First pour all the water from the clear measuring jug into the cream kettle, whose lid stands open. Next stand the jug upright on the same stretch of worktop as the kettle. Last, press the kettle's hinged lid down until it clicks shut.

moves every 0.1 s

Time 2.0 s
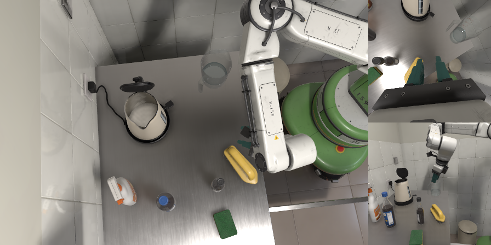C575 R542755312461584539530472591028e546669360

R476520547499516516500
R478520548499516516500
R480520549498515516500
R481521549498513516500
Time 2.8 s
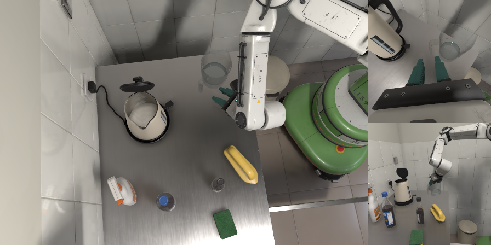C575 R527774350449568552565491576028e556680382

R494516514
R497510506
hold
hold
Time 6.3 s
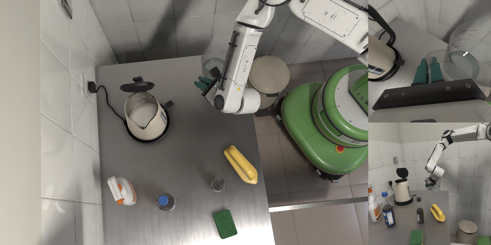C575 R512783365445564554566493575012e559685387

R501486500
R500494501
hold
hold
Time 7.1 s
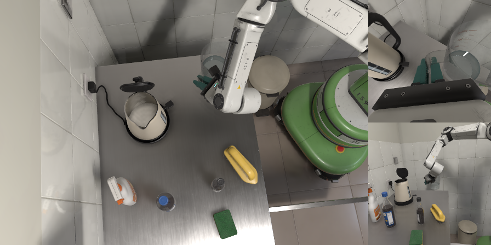C575 R511776363446564554566492575012e559680387

R487473472501498499500e490483482
R484472463501495499500e488485477
R481472456501491500500e488484476
R481474452501487500500e489484475
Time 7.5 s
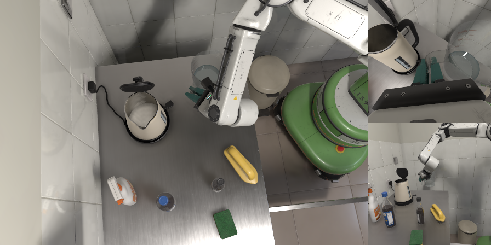C575 R504766349442564550560492579012e554673379

R480475451500486500500e491485477
R480476451499486501500e493486480
R480475454495486503500e498487490
R482476457490486504500e502489499
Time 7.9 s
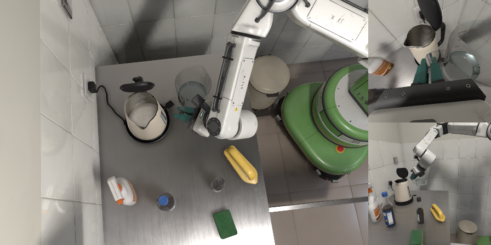C575 R494755327430564531541499591012e552667371

R484477463487488504500e505491506
R485479467486489505500e506495509
R484480470486490505500e506499511
R484480471485490504500e506501511
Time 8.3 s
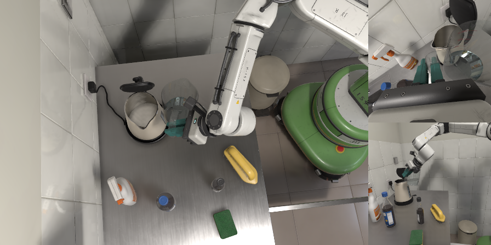C575 R486747312422563506525522594012e554666375

R483481471485490503500e505503511
R483483472485490502500e504506510
R481483474485490502500e503507508
R481484475485490501500e502507506
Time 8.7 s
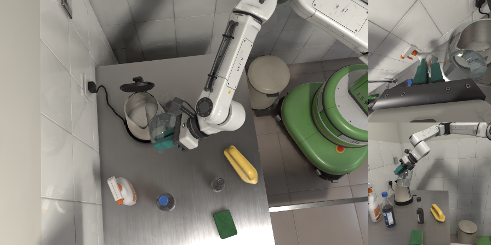C575 R478740301421558480510544589012e556668380

R478484475485490501500e500507503
R476486476486490500500e497505497
R474489483490491500500e495499491
R475491492494494500500e495492488
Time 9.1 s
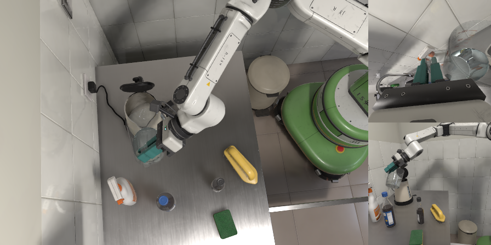C575 R467735292425552459498560580012e555671379

R483494502e498492493
R492498509500499500500e501495500
Re502498503
R500499504500500501500e501498501
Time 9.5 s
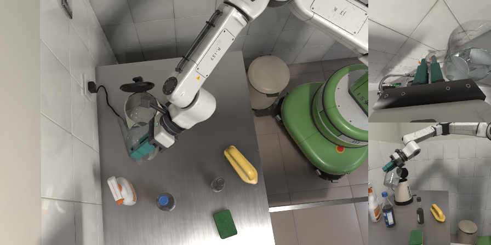C575 R464735294426551457496561579012e555669378

Re500500500
hold
hold
hold
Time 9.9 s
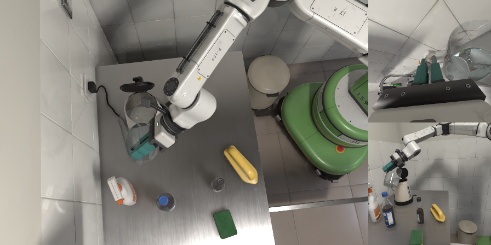C575 R464735294425551457496562579012e555669378

hold
hold
hold
hold
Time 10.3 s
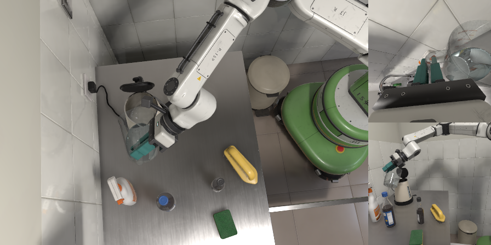C575 R464735294425551457496562579012e555669378

hold
hold
R500498501499500500500
R500497502497500500500
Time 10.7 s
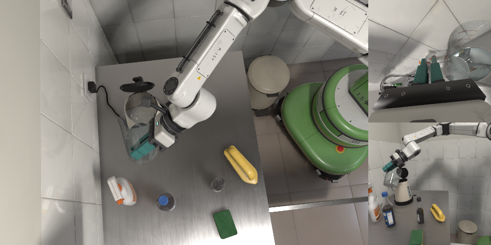C575 R464735294426550456496563578012e555669378

R500495504494500500500e504505509
R501494505492500500500e505507511
R501493506490500500500
R500492507490500499500
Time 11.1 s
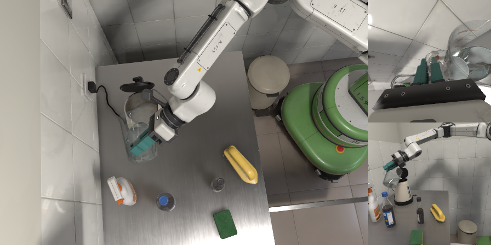C575 R464733296426544450497573569012e557673383

R500493507491500499500
R500493506493500500500
R500494506494500500500
R500494506493500500500
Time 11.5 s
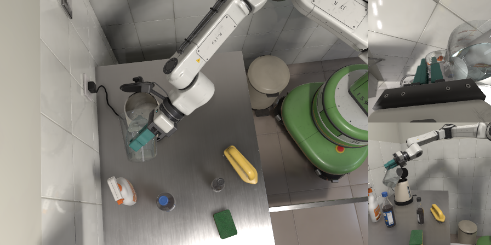C575 R464731299426539445497579561012e560675387

R500495506493500499500
R500495506493500499500
R500494507494500500500
R500494507494500500500
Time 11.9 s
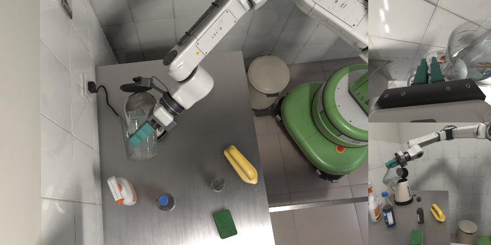C575 R464729302426533441498586551012e562678390

R500494507493500500500
R500495507493500500500
R500495508493500500500
R500495507494500499500
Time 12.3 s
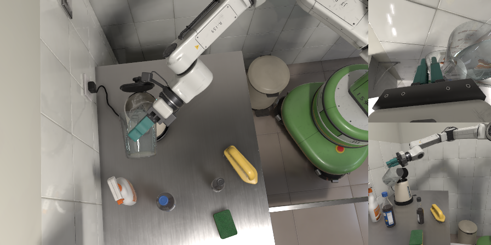C575 R464727304426528438498590543012e564680392

R500495508494500499500
R499495508493500500500
R499495508493501500500
R500495508493500500500
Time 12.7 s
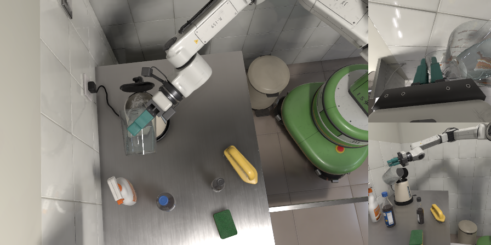C575 R463726307426522436498594534012e565681394

R500495508493500500500
R500496509493500499500
R500496508493500499500
R500495509493500500500
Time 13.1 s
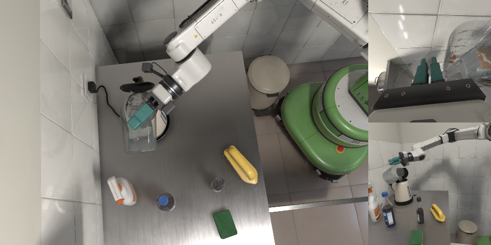C575 R463724311427515434499597523012e567682396

R499496509493500500500e504508505
R499495510493500499500e504506505
R500495511492500499500e505508506
R500495512491500499500e506508506
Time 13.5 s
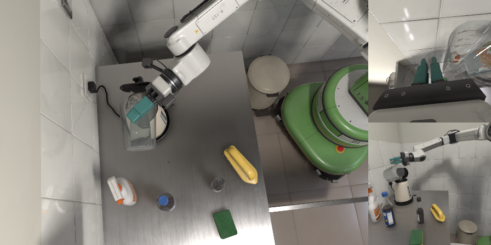C575 R463722315427509433500599513012e569685398

R499495513490500499500e504507505
R499494514489500500500e504507505
R499496515489501500500e505509506
R499497513491500499500e505509505
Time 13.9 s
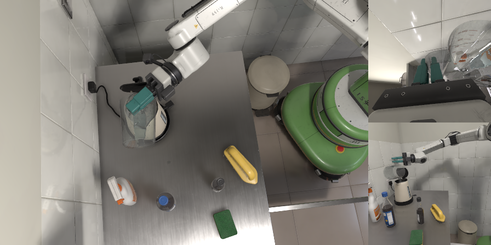C575 R463721322426498433500600496012e571688400

R499497509494500499500e504506504
R500498505496500500500e502504502
hold
R500499501499500500500
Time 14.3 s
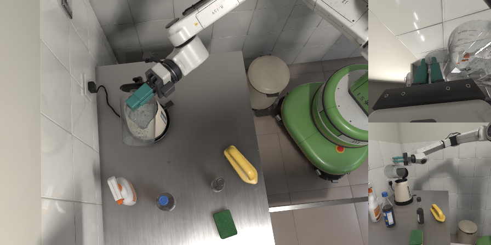C575 R463720323427494432500600491012e572690401

hold
hold
hold
hold
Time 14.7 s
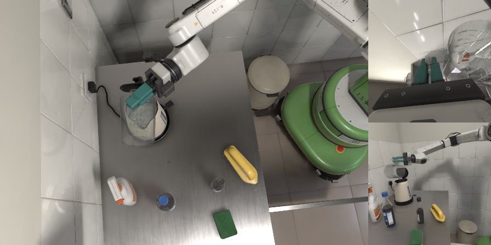C575 R463720324426494432501600491012e572690401

hold
hold
hold
hold
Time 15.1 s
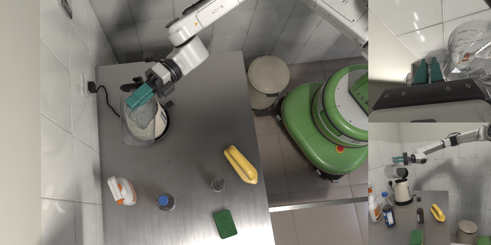C575 R463720324426495432501600491012e572690401

hold
R501500499
R501499494501500500500
R503499488503500500500
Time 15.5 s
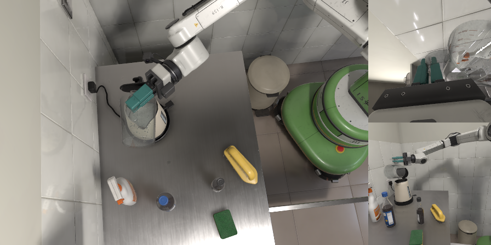C575 R463720322426495432501600493012e572690401

R506497480507501501500
R511496477512502501500
R516495480516503501500
R520494485519503501500
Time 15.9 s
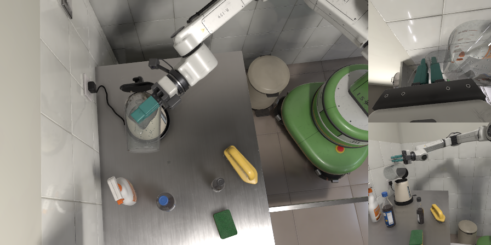C575 R467719314424506435500600508012e573690401

R521494491519504501500
R520495495519504501500e512516509
R518498500519505500500e508511505
R516499502519505500500e505501504
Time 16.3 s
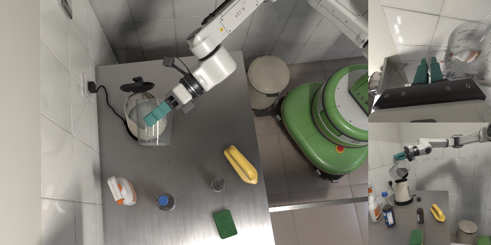C575 R476717312420526445502592540012e578695405

R515501504519506499500e502493503
R515502506519506499500e499486500
R515504507519505499500e495479499
R514506508519505498500e495476497
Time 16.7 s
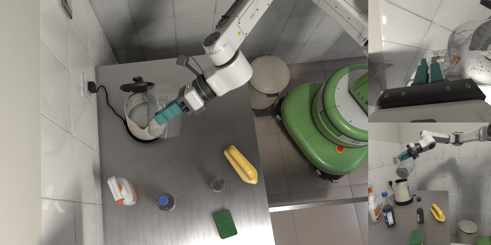C575 R482719314417541461508577563012e578690405

R513507509519505497500e493473494
R513508511519506497500e492473492
R513510513519506497500e493473492
R513510514519505497500
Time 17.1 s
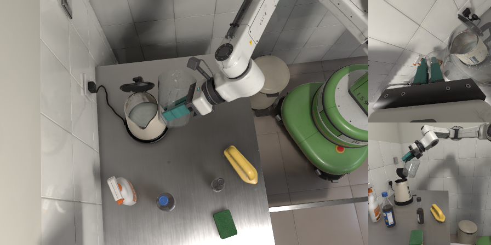C575 R487722318417552478517559579012e575679403

R513512515519505496500
R513514516519505495500
R512516517519505495500
R513518519519506495500
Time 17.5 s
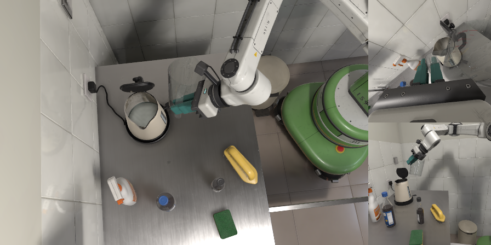C575 R494729326421561503527531591012e571670398

R513519520519506495500e487484481
R512521521519505494500e487487481
R512523521519505494500
R512526523517506494500
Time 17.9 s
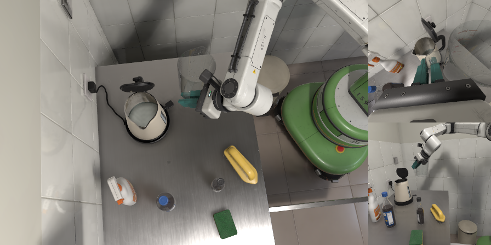C575 R499739334428564526536503593012e566666392

R514532527513508495500
R516538532508510496500
R514544532504512498500
R511548529501513499500e496534502
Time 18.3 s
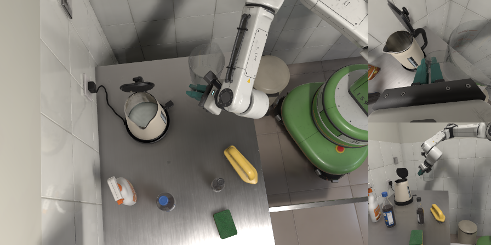C575 R504753345435564541548493588012e563674391

R507552524500512500500e494537498
R504553521501512500500
R502554518501511499500
R500554514500510499500
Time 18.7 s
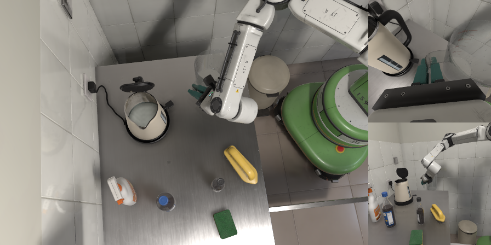C575 R507779356445564553564492577012e561691390

R500546508500506500500
R501536504500503500500
R501524501
R501516500
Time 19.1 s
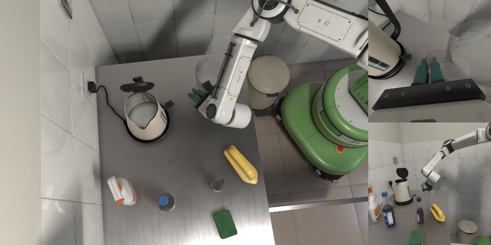C575 R507793357447564555567492574012e561703387

R501510500
R501507500501500500516
hold
hold
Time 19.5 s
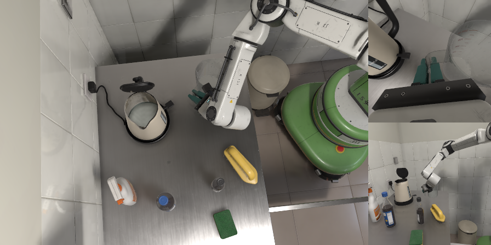C575 R507795357447564556567492574012e560706386

hold
hold
hold
hold
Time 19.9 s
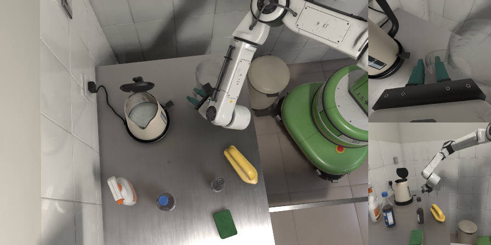C575 R507795357447564555567492574028e560706386

hold
R502496497
R506492494
R513483487
